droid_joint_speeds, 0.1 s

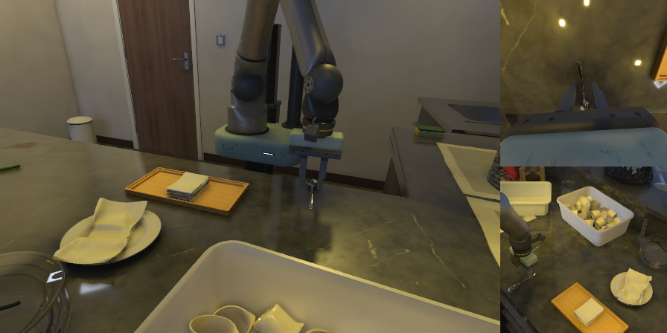R joints -34 26 7 116 -4 38 40, 385 290 46, 0 0 -100, 7 -100 0, 30. Torso joints 507. Camera 987 349 346, -86 -30 -41, -34 94 2

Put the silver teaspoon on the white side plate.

[-0.02, 0.16, 0.02, 0.03, -0.06, -0.20, -0.07, 0.74, 0.001]
